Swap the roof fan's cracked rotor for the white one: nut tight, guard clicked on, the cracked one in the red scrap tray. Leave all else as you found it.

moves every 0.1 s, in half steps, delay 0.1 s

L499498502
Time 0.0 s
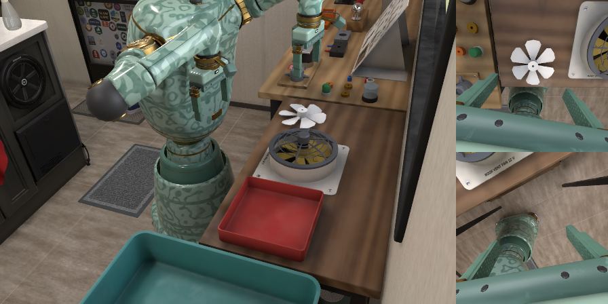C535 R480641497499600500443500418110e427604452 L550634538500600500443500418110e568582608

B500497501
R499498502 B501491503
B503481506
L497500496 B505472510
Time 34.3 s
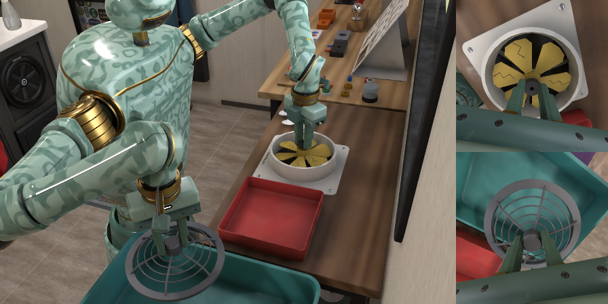C535 R466641376500600500407500463031e399610367 L540660479500600500562500422023e529579546

L501490503500458500500
L499496502
hold
hold
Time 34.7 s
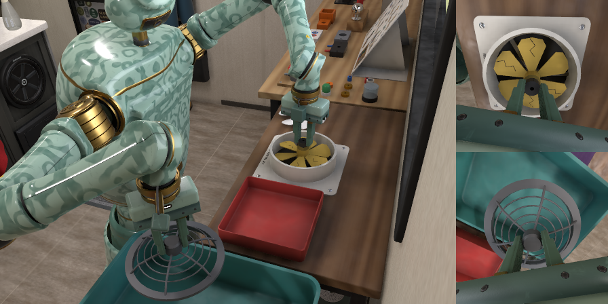C535 R466641377500600500407500463031e399610367 L540659479500600500582500443023e526575544

L499492502501508498500
L500482504501516498500
L507474508500526500500
L517472515499532502500
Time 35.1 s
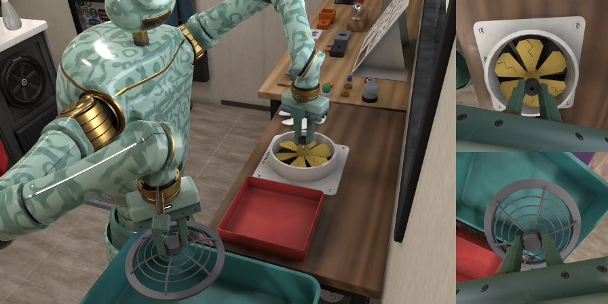C535 R466641377500600500407500463031e399610367 L540656480501600500577500436023e526574545

L538482532500534500500
L555494547500534500500
L567500558500534500500e526546555
L572504562500534500500e524548556
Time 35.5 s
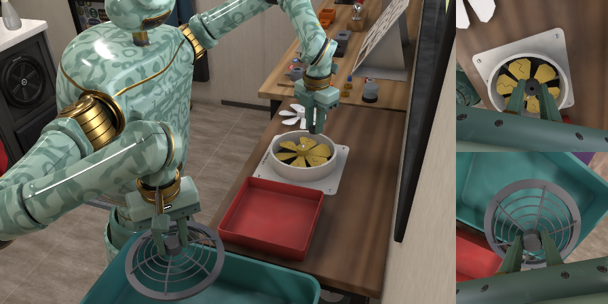C535 R466641377500600500407500463031e399610367 L549654487500600500559500419023e529578552

L574506563501534498500e516540550
L571508559501534498500
L561518552501534498500
L552534543501534498500
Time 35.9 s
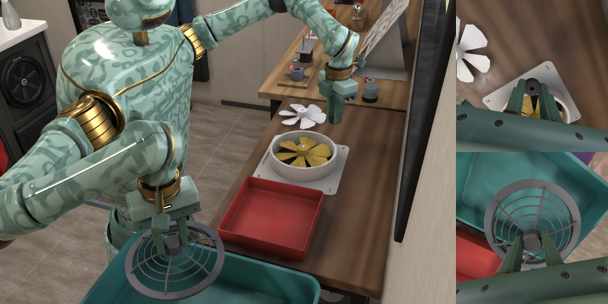C535 R466641377500600500407500463031e399610367 L565655500500600500536500407023e533587563

L537554529500534500500
L521568517500532500500
L509564509501524498500
L503552504499514497500
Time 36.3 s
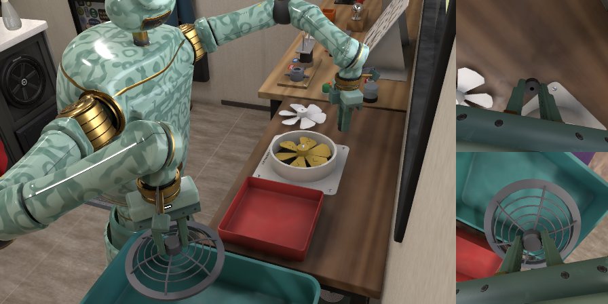C535 R466641377500600500407500463031e399610367 L572668506500600500513500401023e535597566

L497534501
L498520499
L500506500500500500500
hold
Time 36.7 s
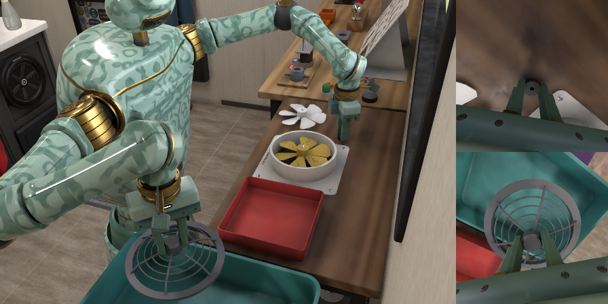C535 R466641377500600500407500463031e399610367 L572674506500600500509500400023e536602567

L497500501
hold
L497500501500500500517
hold
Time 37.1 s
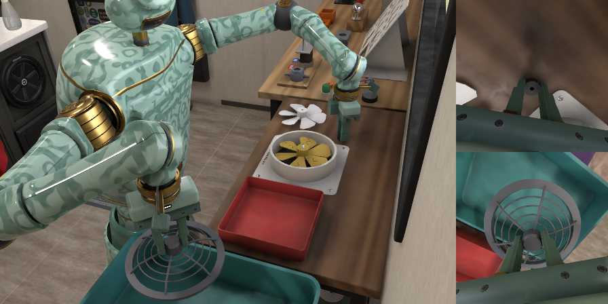C535 R466641377500600500407500463031e399610367 L572675506500600500509500400024e537602567

hold
L500498500
L500494500
L500476500
L498452499
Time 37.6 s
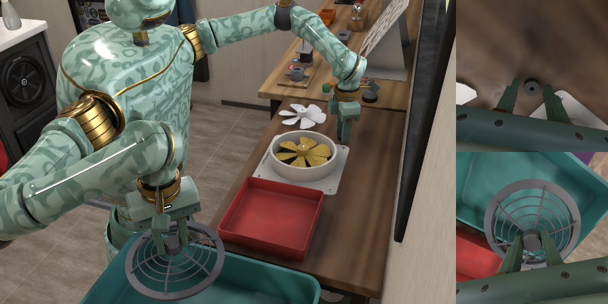C535 R466641377500600500407500463031e399610367 L572674506500600500509500400040e537602567

L489424495
L478412485501500498508
L459426466501502494500
L440450450503502490500
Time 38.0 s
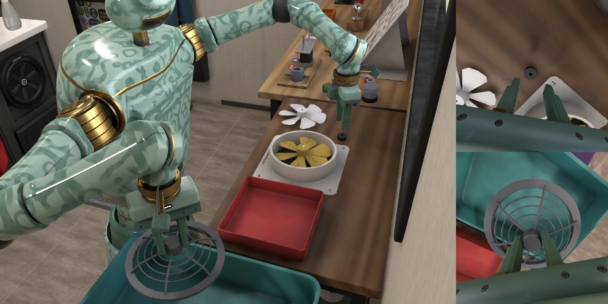C535 R466641377500600500407500463031e399610367 L570660505501600500509499400049e535594567

L425474439502502487500
L419490433502502487500
L417498433501502489500
L421500434501504489500
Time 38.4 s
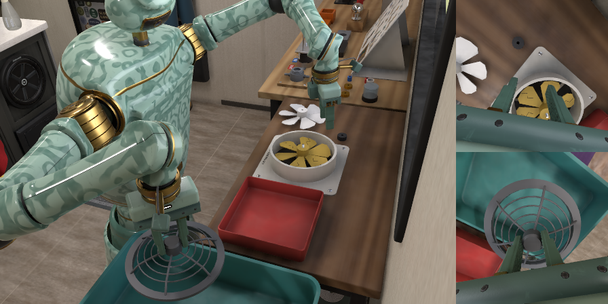C535 R466641377500600500407500463031e399610367 L555653492510599501507500400048e533586560

L433500445500504491500
L451500463499502493500
L476498481
L492498494
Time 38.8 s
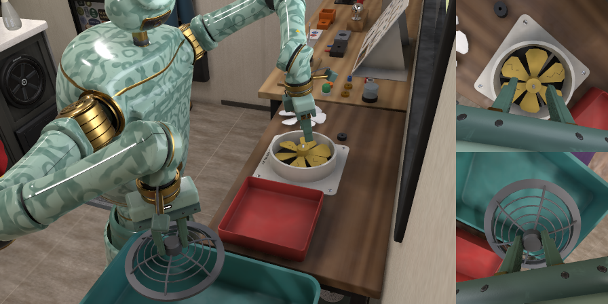C535 R466641376500600500407500463031e399610367 L541654480517598501505500400048e530581549

hold
hold
L500514500
L500530500
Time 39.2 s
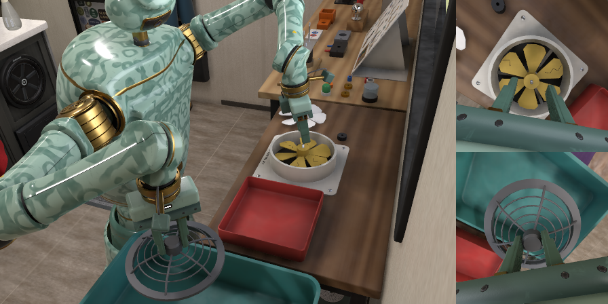C535 R466641377500600500407500463031e399610367 L540653479518598501505500400048e530581549

L500544500
L500546500
L500536500
L500524500
